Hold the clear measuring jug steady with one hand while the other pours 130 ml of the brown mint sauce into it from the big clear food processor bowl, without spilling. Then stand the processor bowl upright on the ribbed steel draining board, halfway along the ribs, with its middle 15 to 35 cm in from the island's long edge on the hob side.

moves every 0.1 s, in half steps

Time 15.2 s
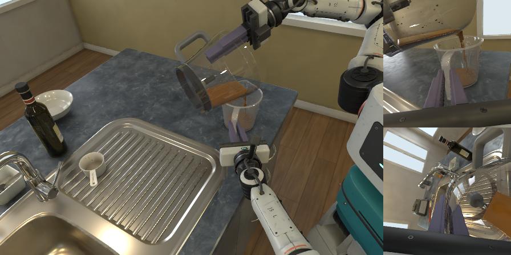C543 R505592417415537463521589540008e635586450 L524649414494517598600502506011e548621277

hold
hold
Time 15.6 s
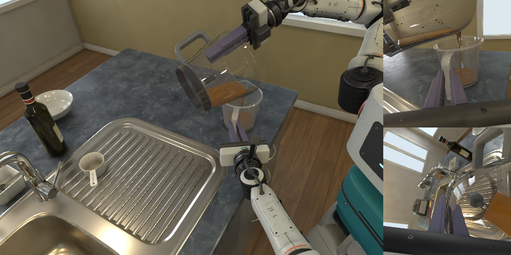C543 R505592417415537463521589540008e635586450 L524649414494517598600502506011e548621277

hold
hold
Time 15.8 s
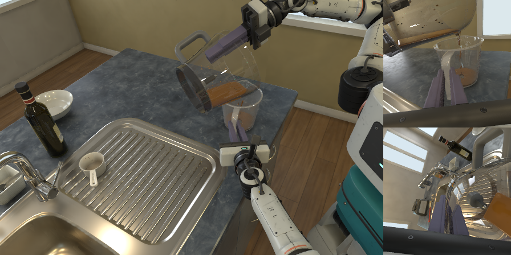C543 R505592417415537463521589540008e635586450 L524649414494517598600502506011e548621277

hold
hold
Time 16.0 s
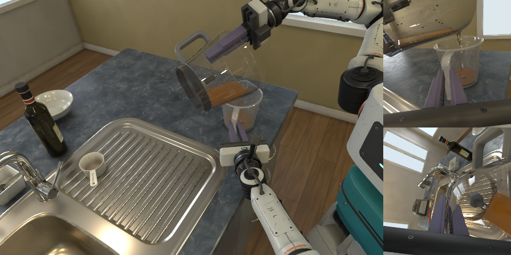C543 R505592417415537463521589540008e635586450 L524649414494517598600502506011e548621277

hold
hold
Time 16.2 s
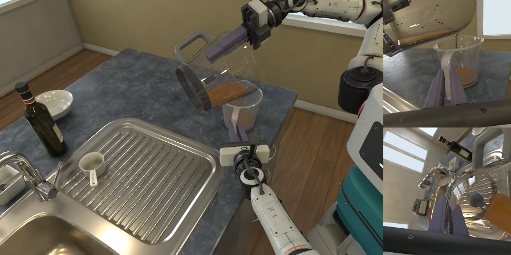C543 R505592417415537463521589540008e635586450 L524649414494517598600502506011e548621277

hold
hold
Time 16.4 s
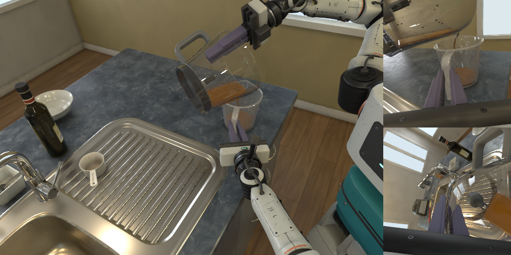C543 R505592417415537463521589540008e635586450 L524649414494517598600502506011e548621277

hold
hold
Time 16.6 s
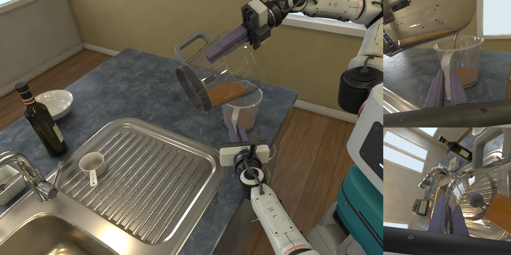C543 R505592417415537463521589540008e635586450 L524649414494517598600502506011e548621277

hold
hold
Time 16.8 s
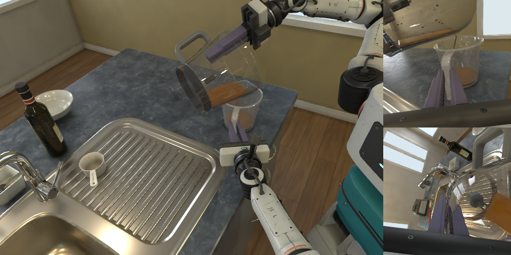C543 R505592417415537463521589541008e635586450 L524649414494517598600502506011e548621277

hold
hold
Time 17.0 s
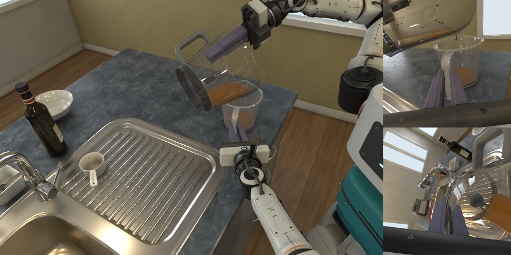C543 R505592417415537463521589541008e635586450 L524649414494517598600502506011e548621277

hold
hold
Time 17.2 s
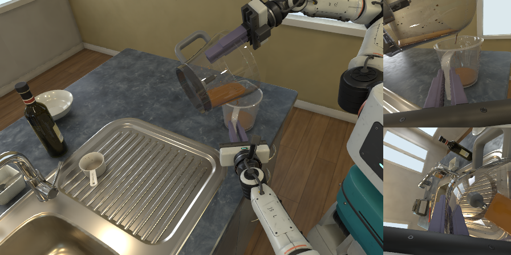C543 R505592417415537463521589541008e635586450 L524649414494517598600502506011e548621277

R502496500
R504494500500500504500
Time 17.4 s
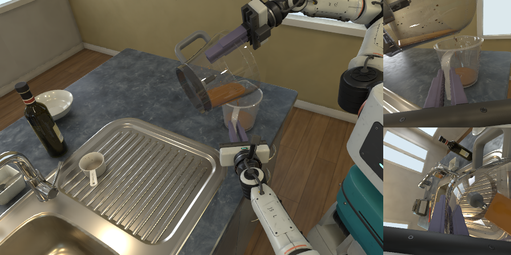C543 R505592417415537463521589541008e635586450 L524649414494517598600502506011e548621277

hold
R504494502
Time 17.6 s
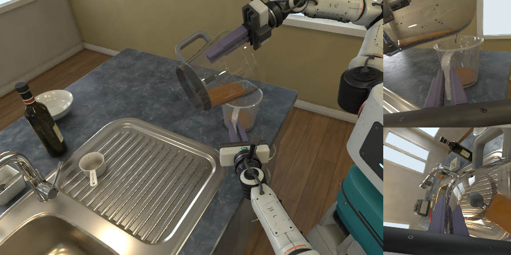C543 R505592417414536462520590540008e635587450 L524649414494517598600502506011e548621277

R504492502502500504500
R506492502500500506500
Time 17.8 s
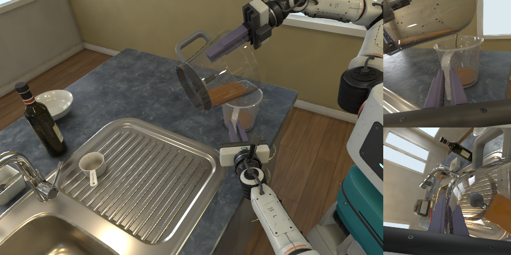C543 R505591417414536462520590540008e635588450 L524649414494517598600502506011e548621277

R506492502
R504492502500500502500
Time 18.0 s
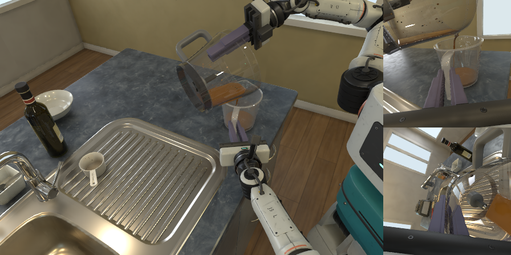C543 R506591417414534462518590539008e636589450 L524649414494517598600502506011e548621277

R504492500500500504500
hold
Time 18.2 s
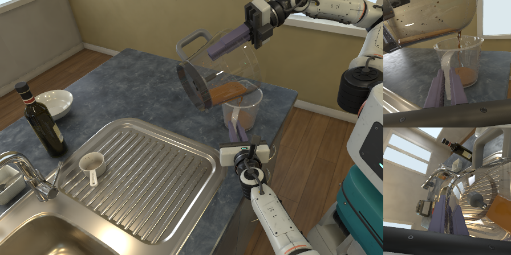C543 R506590417414533462517591538008e636590450 L524649414494517598600502506011e548621277

R504496500
hold
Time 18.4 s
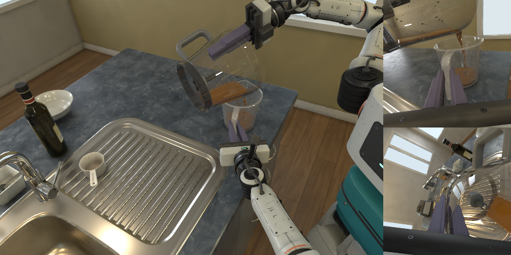C543 R506590417413532462517591538008e637590449 L524649414494517598600502506011e548621277

hold
hold
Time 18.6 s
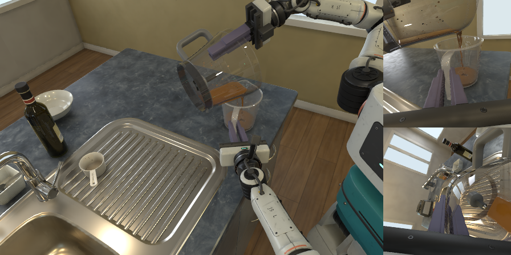C543 R507590417413532462517591538008e637590449 L524649414494517598600502506011e548621277

hold
R500496500
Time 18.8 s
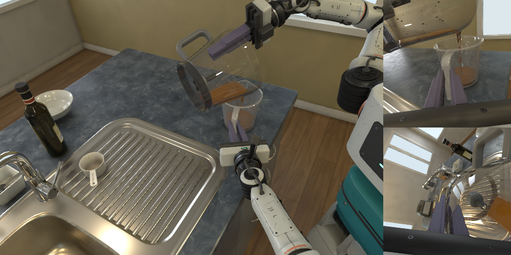C543 R507590417413532462517591538008e637590449 L524649414494517598600502506011e548621277

hold
hold
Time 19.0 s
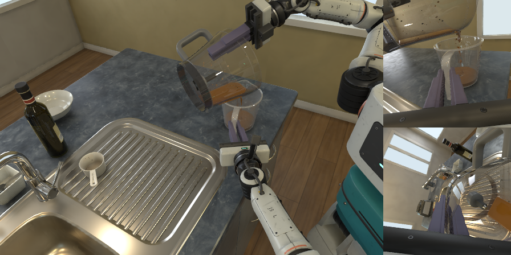C543 R506590417413532462517591538008e637590450 L524649414494517598600502506011e548621277

hold
hold
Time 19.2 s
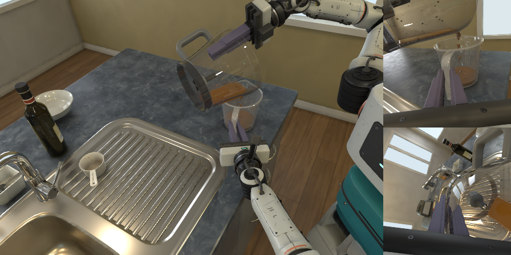C543 R506590417413532462517591538008e637590450 L524649414494517598600502506011e548621277

hold
hold
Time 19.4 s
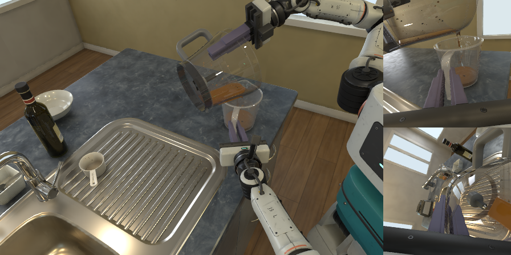C543 R506590417413532462517591538008e637590450 L524649414494517598600502506011e548621277

hold
hold
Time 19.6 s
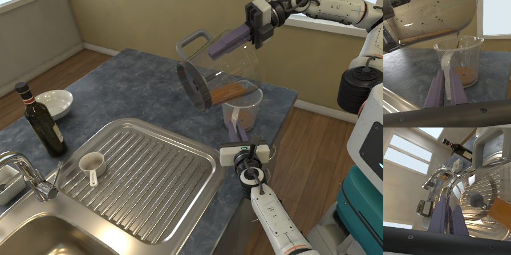C543 R506590417413532462517591538008e637590450 L524649414494517598600502506011e548621277

hold
hold
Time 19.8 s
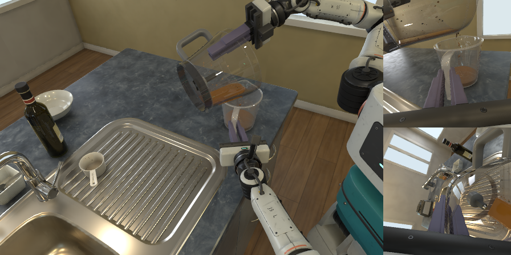C543 R506590417413532462517591538008e637590450 L524649414494517598600502506011e548621277

hold
hold
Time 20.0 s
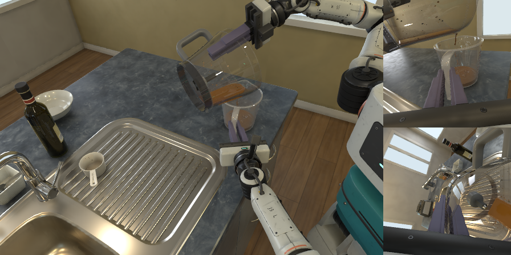C543 R506590417413532462517591538008e637590450 L524649414494517598600502506011e548621277

hold
hold
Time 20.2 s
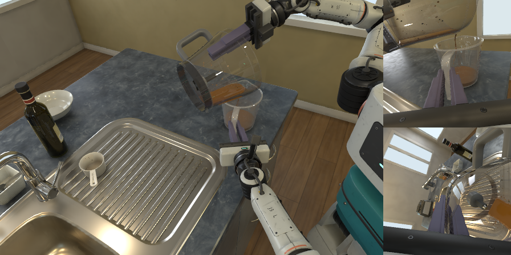C543 R506590417413532462517591538008e637590450 L524649414494517598600502506011e548621277

hold
hold
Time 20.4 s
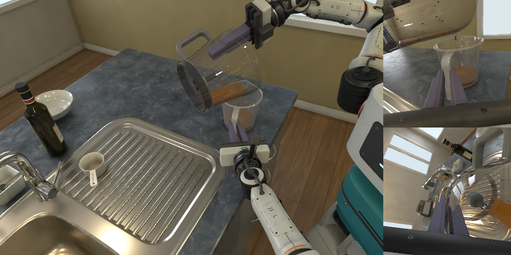C543 R506590417413532462517591538008e637590450 L524649414494517598600502506011e548621277

hold
hold
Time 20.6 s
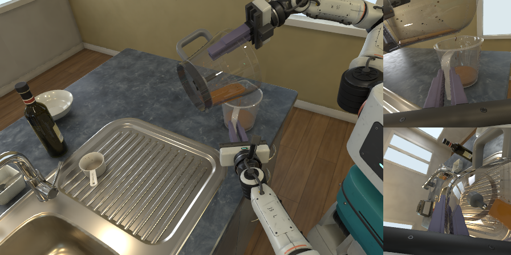C543 R506590417413532462517591538008e637590450 L524649414494517598600502506011e548621277

hold
R498500498502500500500
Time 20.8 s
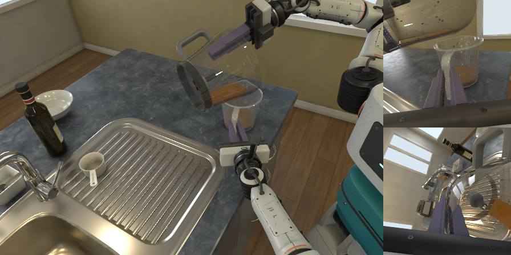C543 R506590417413532462517591538008e637590450 L524649414494517598600502506011e548621277

R494502496504500496500
R486508491506500492500
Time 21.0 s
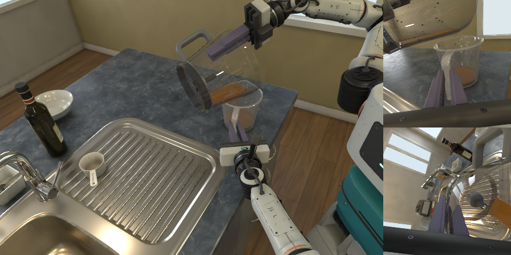C543 R506591417414533462518590539008e636588450 L524649414494517598600502506011e548621277

R478512489511500488500
R473518485513500483500
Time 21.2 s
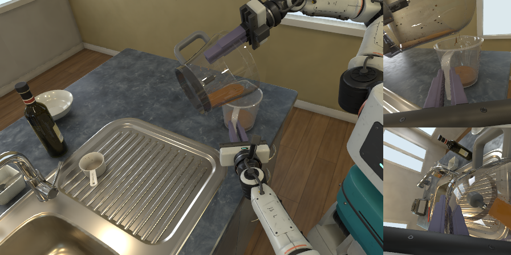C543 R503593416416540463523588542008e633583450 L524649414494517598600502506011e548621277

R467522481515500479500
R463526478515500477500
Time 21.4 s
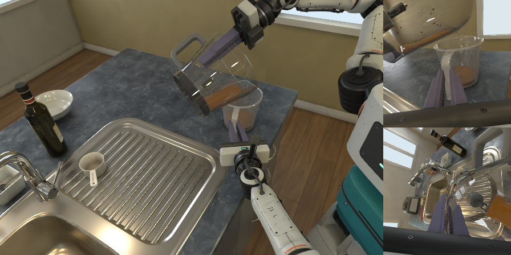C543 R500595414420550466531583547008e626575451 L524649414494517598600502506011e548621277

R461526478515500477500
R459526478515500477500
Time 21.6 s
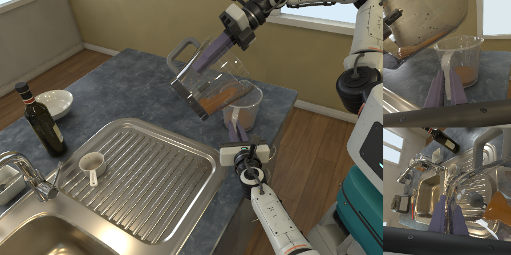C543 R495599411426559469540576551008e618567451 L524649414494517598600502506011e548621277

R459526476515500477500 L502500498500500500540
R457530476517500477500 L500500498500500500540
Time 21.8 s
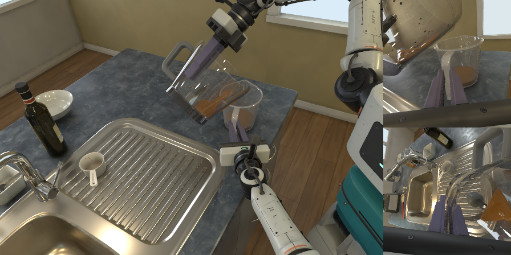C543 R491602409432568472547569555008e608560449 L524649414494517598600502506011e548622277

R455530474517500477500 L500500498500500500540
R459530474517496477500 L500498500500500500540
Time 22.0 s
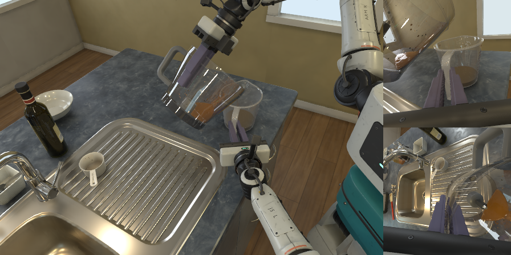C543 R486606406439576477554561558008e598554447 L524649414494517598600502506014e548622277

R463528474519492479500 L500498500500500500540
R471526477519486483500 L502498500500500500528
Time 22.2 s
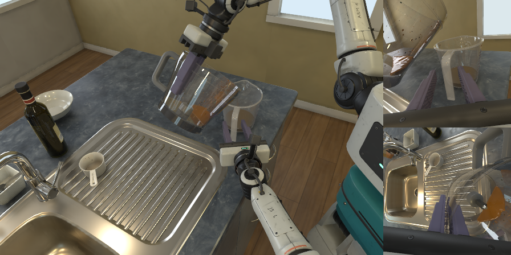C543 R481610404447583480557552564008e587550443 L524649414494517598600502506055e548622277

R479522479519482489500 L502498498
R489518481516476493500 L500498492
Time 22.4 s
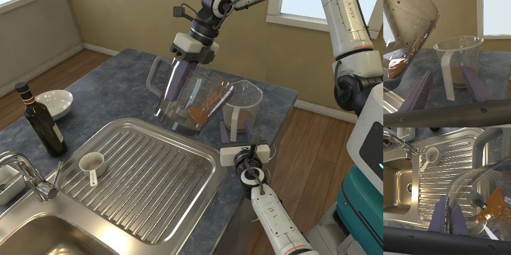C543 R479613402452586481556546569008e580549441 L524649414494517598600502506064e548621276

R495514484516470495500 L501496484
R497512486516468497500 L503494472
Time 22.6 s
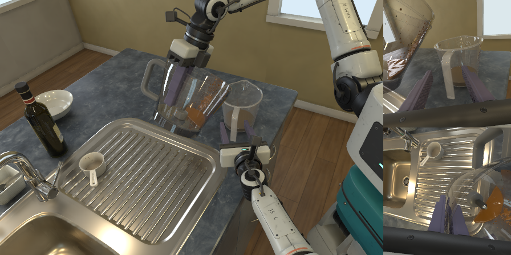C543 R478616399457588481547540579008e576549440 L524649412494517598600502506064e548621275

R499512486518466499500 L506492460
R501510486518466499500 L508486454
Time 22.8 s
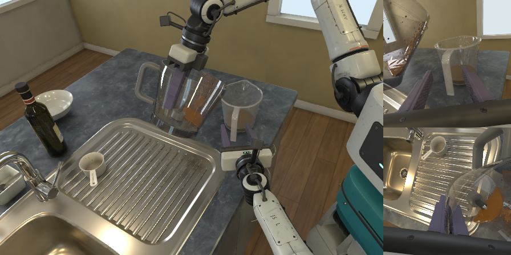C543 R477618398460590481537535586008e573550440 L524648408494517598600502506064e547621270

R501510486518468497500 L514480459
R501512488518468497500 L523474473
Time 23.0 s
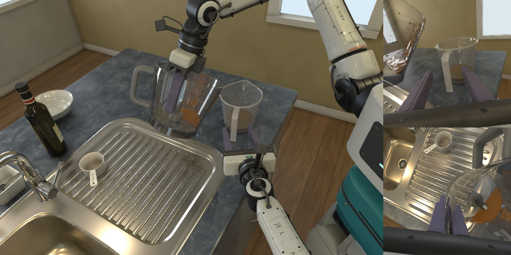C543 R477619396464591482526529592008e570551439 L525646403494517598600502506064e547619265

R499512488516468499500 L529468489
R499510488516468499500 L536462508
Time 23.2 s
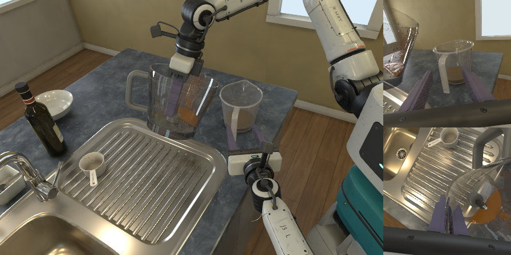C543 R477621395467593482514524596008e567552439 L528643402494517598600502506064e547617263

R499510488518466499500 L539460524
R499512488518466499500 L537466528
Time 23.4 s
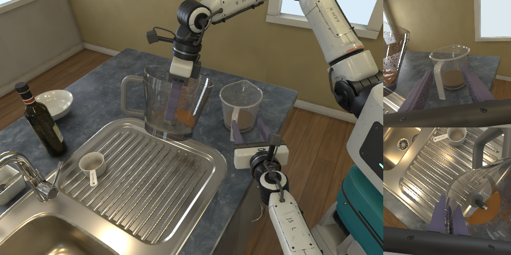C543 R477623393470594483501518598008e564552437 L533638404494517598600502506064e546613264

R499512488518468499500 L529474525
R499512488518468499500 L521480519
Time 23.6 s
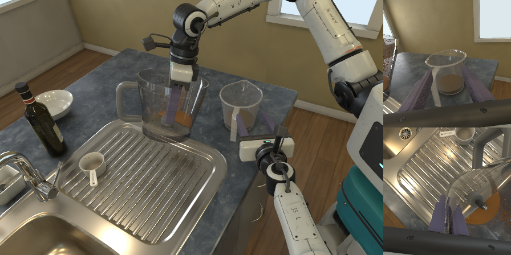C543 R476625392473595485489513599008e561552436 L536635407494517598600502506064e546611267

R499510488518468501500 L514486511
R499510486518466501500 L508492504
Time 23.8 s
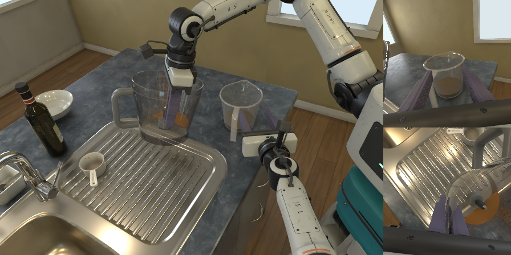C543 R476626390476596487476507597008e559552434 L537634408494517598600502506064e545609268

R499512482518466501500
R501512474516468501500
